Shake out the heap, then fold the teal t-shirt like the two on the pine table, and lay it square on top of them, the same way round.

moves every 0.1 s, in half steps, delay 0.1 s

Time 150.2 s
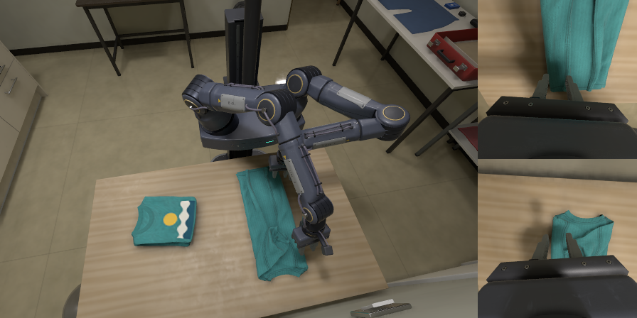C559 R556718286507596472407496463034e521620363 L546718360500600500400500497034e622643374

R422494494511472509500 L543484470500524500500
R432496495511472509500 L538488468500524500500
R438496496511472511500 L534490465500526500500
R448496497511472509500 L528494463500526500500e509504511
R458498498509472507500 L524496458498528498500e504510502
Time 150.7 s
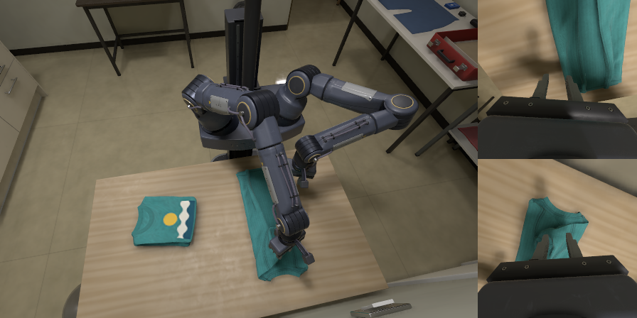C559 R538717285504598483419493441034e511616356 L556715352499600500402499519034e627641380

R460500494508472505500 L523498452498530498500e502514498
R463502492508472505500 L519500450500532500500
R465504490506472505500 L520502446500532500500
R469506489506472503500 L520502444498532500500
R473506487506472503500 L520502440498532500500e490516485
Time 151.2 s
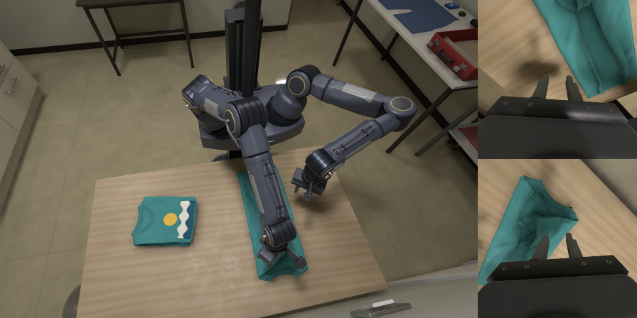C559 R527718282502600491440495420034e501618349 L563715336500600500412500548034e627644380

R475508485506472503500 L519502436500532500500e484520478
R479510488506474503500 L517502435500532500500e480514476
R481510488506474503500 L517504437498532498500e482514478
R487508489506472503500 L515506435498532498500e477518473
R491508489504472502500 L513506433498532500500e473518471
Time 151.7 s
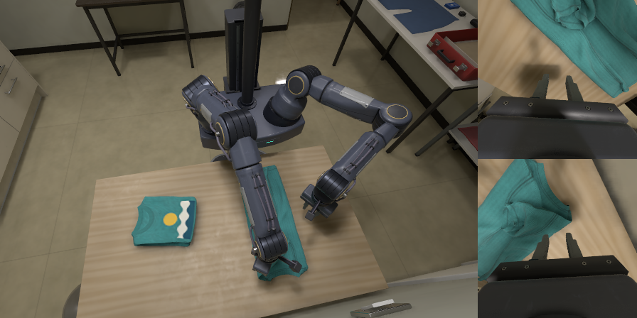C559 R521721278501600498464499407034e497624343 L569716318500600500431500573034e622649373

R495512489502472502500 L509508435500532500500e467516468
R499512490502472502500 L503510434500530500500e461516466
R501512490500472500500 L493514431498528500500e452524459
R501514490500472500500 L485520428498530500500
R503516488500472500500 L476528425498530500500
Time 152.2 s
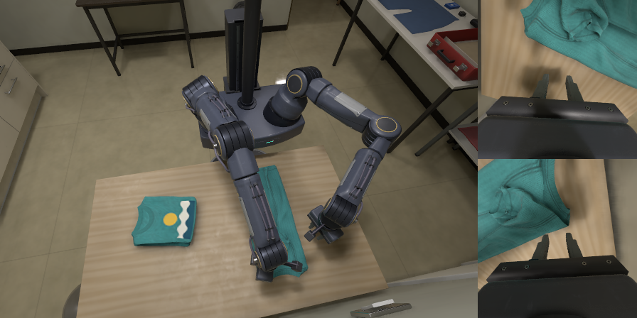C559 R521724275500600500491500400034e496630340 L570720299499600501455499589034e610654363

R505518488500472500500 L470532424498528500500
R503514488500474500500 L469530428498526500500
R503512492500478500500 L470526437498522498500
R503510494498484500500 L477520455498516498500
R502506496498488500500 L481514470498512500500
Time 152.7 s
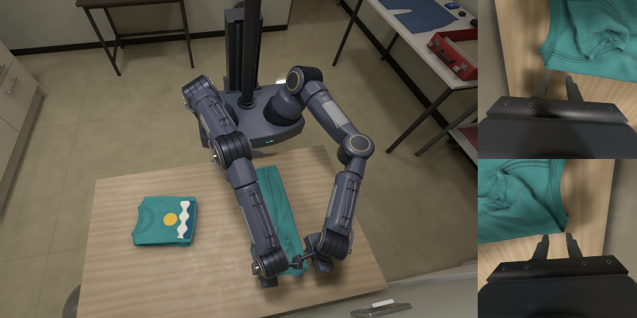C559 R523729271500600500515501401034e496638338 L563728280500600501478499597034e587660352

R502502500 L492506485
hold
L500496502498500500500
hold
L500498502
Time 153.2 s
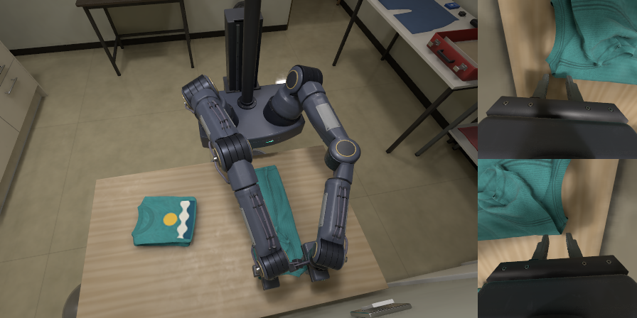C559 R523730271500600500518500402034e496639337 L561730276500600500482500598034e584661351

hold
hold
R500504502 L498504504
R500510502 L500510504
R500518502500500498500 L500518502
R502524502 L500524502
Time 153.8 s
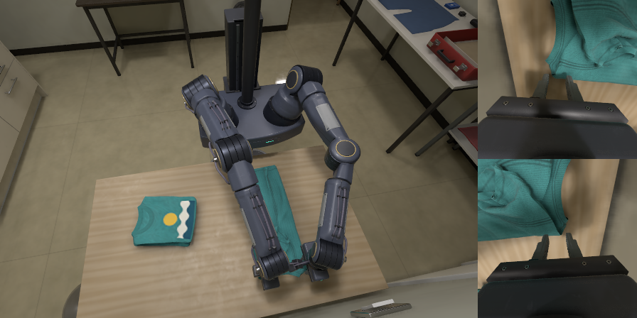C559 R523731271500600500518500402034e496640337 L561731276500600500482500598034e583662351

R504530502 L500530502e486524499
R504532502 L502530502e488528499
R502530502 L500530502
R502526502 L500526502
R502518504 L500518502
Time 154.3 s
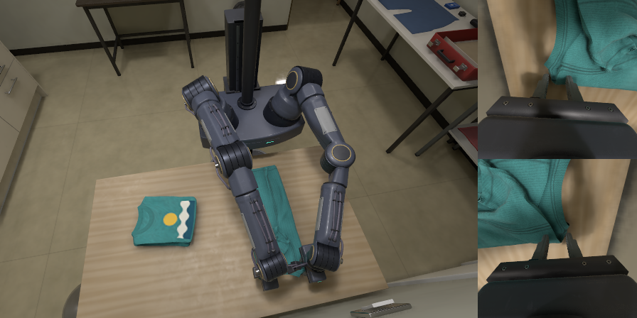C559 R524739270500600500518500402034e496647336 L561739276500600500481500598034e581667351

R500514504 L500512502
L500504504
L500500504
hold
hold
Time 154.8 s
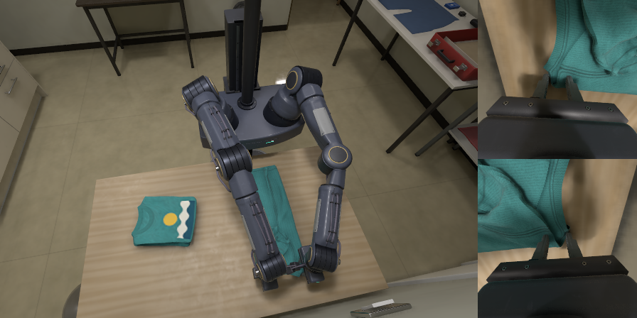C559 R524742270500600500518500402034e496650336 L561743276500600500482500598034e580669351

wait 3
L502496504
hold
L500498504
hold
hold
R500500502
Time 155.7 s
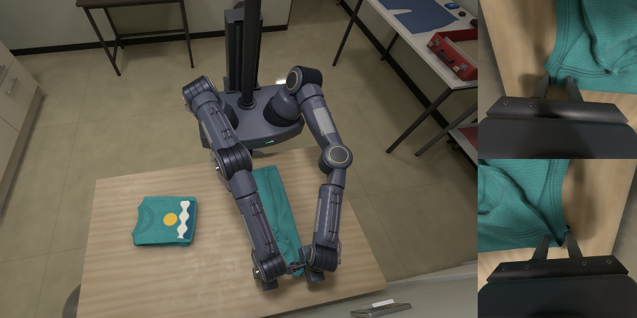C559 R524742270500600500518500402034e496649336 L561742276500600500481500598034e580669351

R500502502 L500500504
R500504504 L500504504
R500504502 L500506504
R498504502 L500504504
R498504504 L500504504
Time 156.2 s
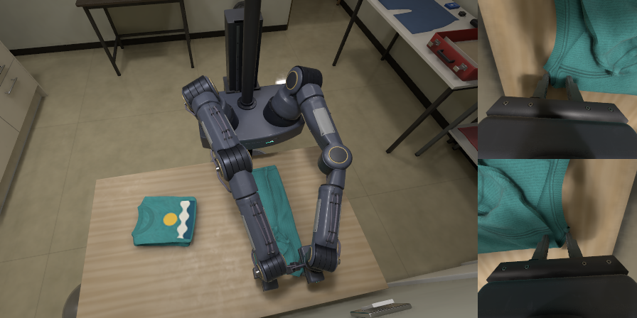C559 R524744270500600500518500402034e496651336 L561743276500600500481500598034e580669351

L500506502
hold
R498504502 L500504504
hold
hold
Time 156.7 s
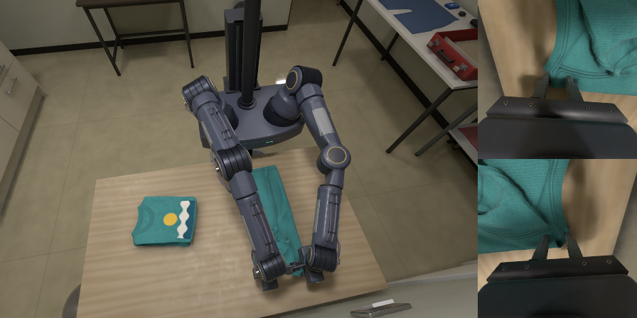C559 R524744270500600500518500402034e496651336 L561744276500600500481500598034e579670351

hold
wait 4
R498504504500500500493 L500504504498500500493
hold
R497504506500500500490 L499506506500500500490
R497504508 L499506508
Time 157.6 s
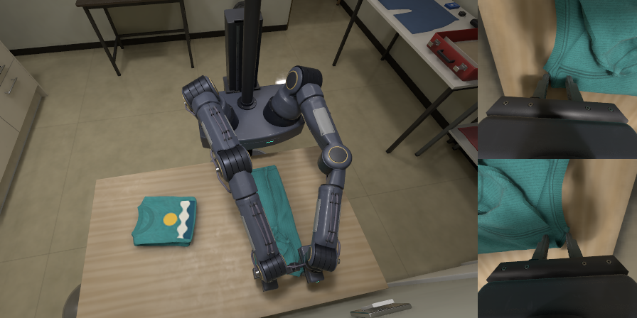C559 R524744270501600500518500402034e496651336 L561744276500600500481500598030e580670351

R497504508500500500490 L499504506500500500493
L499504506
R499504506498500500492 L499504506498500500495
R499504508 L499504508
R497504506500500500497 L499504508500500500495
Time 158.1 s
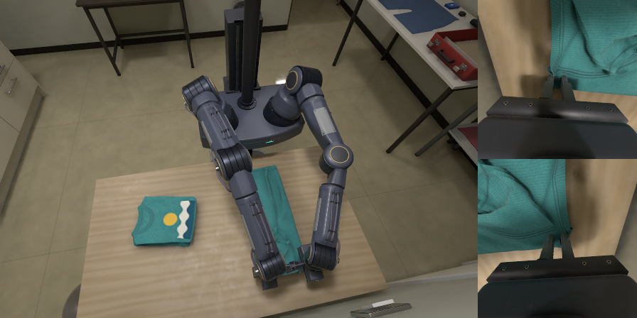C559 R524744272501600500518500402012e496649336 L561744277500600500481500598014e582669352

R497504508 L499506508
R497506508500500500497 L499506508500500500497
R497504508 L499504508
R497504508 L499504508
L499506508
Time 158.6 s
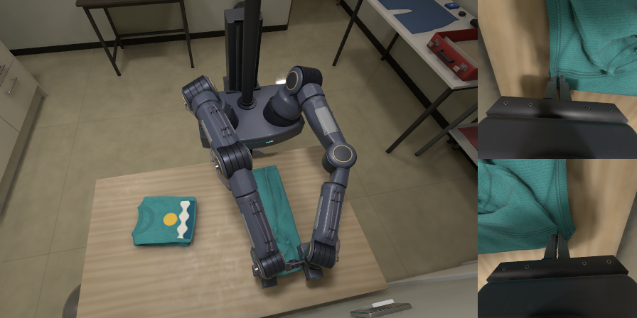C559 R524744273501600500518500402003e496647336 L561744278500600499481500598005e584669352

R497504508 L499506510
R497506508
L499504506
R497504506
hold
hold
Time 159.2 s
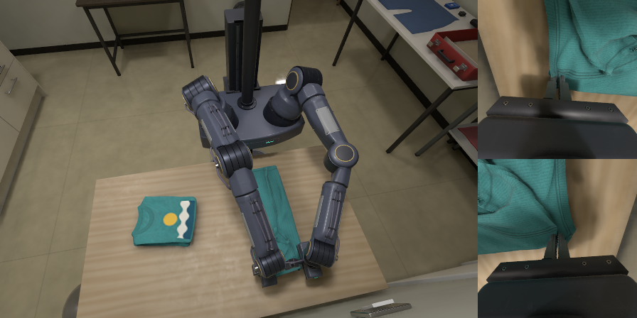C559 R524744273501600500518500402003e496647336 L561744279500600499481500598005e585669352

R498498502500500500535
R498496504
R498494504502504500500
R498492500502510500500
R498488500502516500500
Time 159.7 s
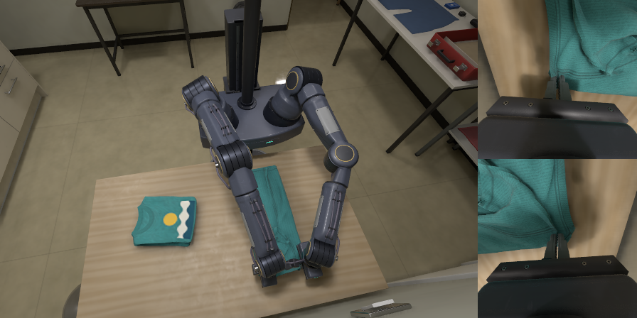C559 R524743273501600501515501401014e496646336 L561744279500600500481500598005e585669352

R500486500502520500500
R500486500502522500500
R498490502502522500500 L502506504
R498490502502524500500
R498490502502522500500
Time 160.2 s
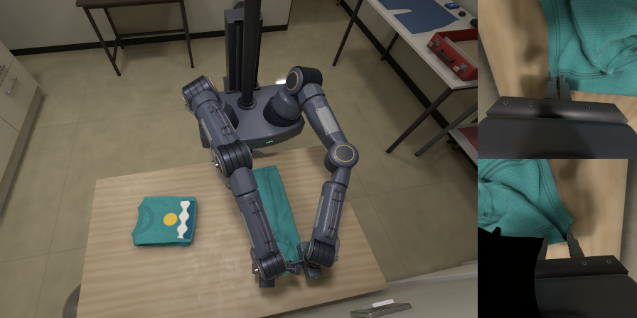C559 R523740273501600503494503400038e496646337 L561744279500600499481500598005e585669352

R498492500504522500500
R496494500504522500500
R496498500502518500500
R496498500502514500500
R496500498
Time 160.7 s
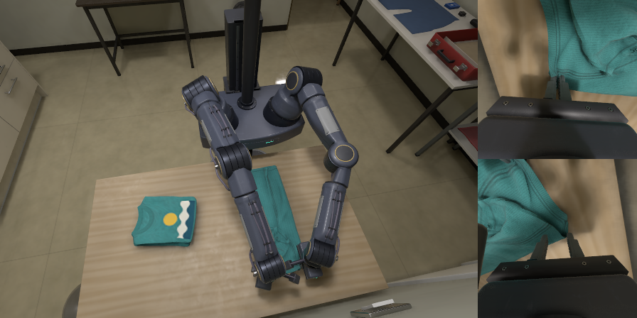C559 R523739272501600505477505403038e496648336 L561744279500600500481500598005e585669352

R496500496
R498500498
hold
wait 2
R500500502
R502504502498500500500
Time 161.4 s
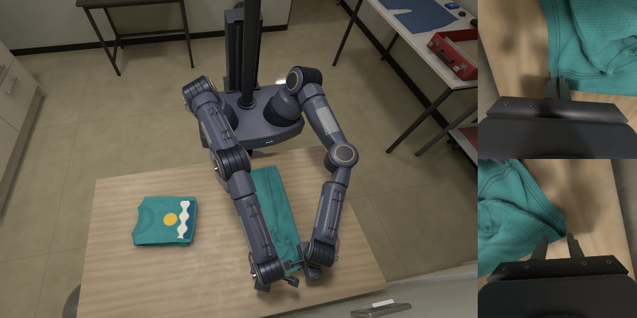C559 R523739271501600506475506403038e495651336 L561744279500600500481500598005e585669352

R502508500
R502508500
R504508500
R504510500498502500500
R502508500
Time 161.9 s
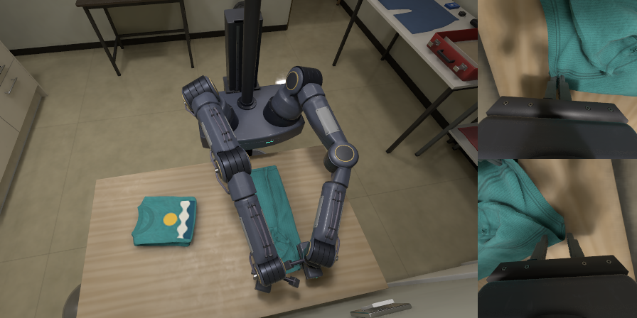C559 R523741270501600505475505403038e496654336 L561744279500600500481500598005e585669352

R502504502
hold
hold
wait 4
R500498504
hold
